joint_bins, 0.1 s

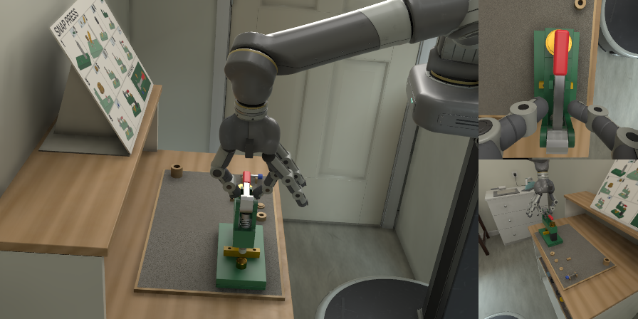R joints -81 67 -62 76 25 89 164, 501 451 955, -1 -15 -99, -99 -15 4, 22, tips 0 -24 176, 30 109 169, 0 21 177, -30 109 169. Torso joints 811. Camera 389 1464 1546, 11 -88 -46, -98 -17 7

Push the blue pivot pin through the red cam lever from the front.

128 125 127 125 120 134 124 42 128 128 128 128 131 126 128 128 128 128 129 127 128
